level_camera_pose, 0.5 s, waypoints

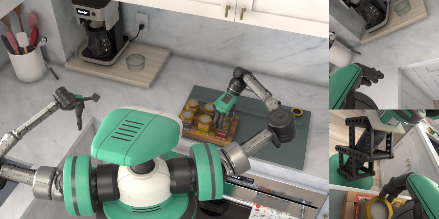R 236 1161 1096, -1 100 -2, -73 -2 -68, 48, tips 16 16 125, 24 79 125, 6 78 125, -10 42 57, -22 41 52. L -349 1037 1019, 0 100 0, 11 0 -99, 96, tips 15 12 123, 21 -106 124, 4 -106 125, -13 -107 122, -28 -104 102. Base. Camera 1258, -1 70 71, 100 2 0
R559790524499600498427498432048t500500500i500500500m500500500r500500500l500500500 L413759505500600500511500401096t500500500i500500500m500500500r500500500l500500500 B500500500

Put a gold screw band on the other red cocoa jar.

R559791524498600499401498488033t501509499i499495500m501497498r500500501l501499501
